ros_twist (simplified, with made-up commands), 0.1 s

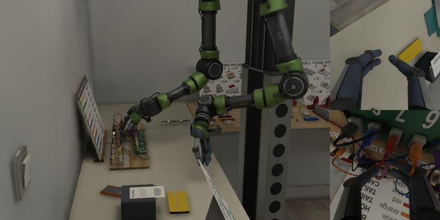R 464 -336 49, 47 -38 -80, 7 92 -39, 22, tips 0 -20 146, 12 19 147, -12 19 147. L 310 240 93, 14 45 -88, 76 52 39, 15, tips 0 17 145, 12 -15 146, -12 -16 147. Base. Camera 927 1528 709, -33 -90 -28, -94 35 -1

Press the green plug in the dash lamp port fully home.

right_twist: {linear: {x: -0.052, y: 0.035, z: 0.145}, angular: {x: 0.00, y: 0.00, z: 0.00}}
right_gripper: {position: 0.022}
right_thumb: {thumb_x: 0.000, thumb_y: 0.000, thumb_z: 0.000}
right_index: {index_x: 0.000, index_y: 0.000, index_z: 0.000}
right_middle: {middle_x: 0.000, middle_y: 0.000, middle_z: 0.000}
left_twist: {linear: {x: 0.000, y: 0.000, z: 0.000}, angular: {x: 0.00, y: 0.00, z: 0.00}}
left_gripper: {position: 0.015}
left_thumb: {thumb_x: 0.000, thumb_y: 0.000, thumb_z: 0.000}
left_index: {index_x: 0.000, index_y: 0.000, index_z: 0.000}
left_middle: {middle_x: 0.000, middle_y: 0.000, middle_z: 0.000}
cmd_vel: {linear: {x: 0.000, y: 0.000}, angular: {z: 0.00}}
